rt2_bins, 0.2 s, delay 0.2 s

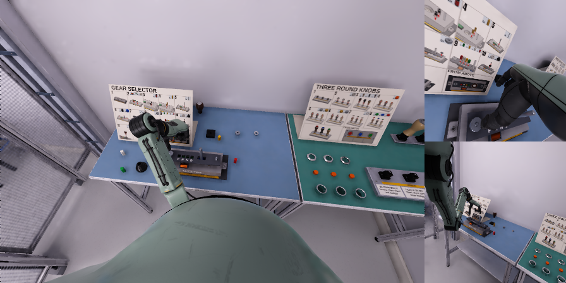R 562 224 982, -1 0 -100, 85 -53 0, 65, tips 20 0 149, 20 114 150, 7 53 90, -14 48 79. Base. Camera 102 9 1647, 58 6 -81, 11 -99 0

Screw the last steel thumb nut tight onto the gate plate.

0 152 98 129 126 126 138 163 128 133 128 128 123 128 128 128 128 128 128 128 128 128 128
